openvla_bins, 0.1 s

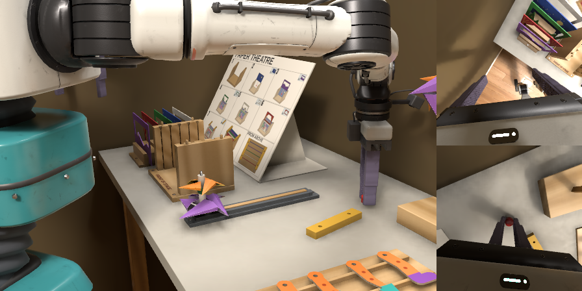R 308 104 977, 4 95 30, -8 30 -95, 23. L -354 -140 1216, 4 95 30, 91 9 -41, 128. Base. Camera 416, -4 -95 -30

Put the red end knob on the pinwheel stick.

125 124 127 127 118 125 38 128 128 128 128 128 128 255 128 128 128
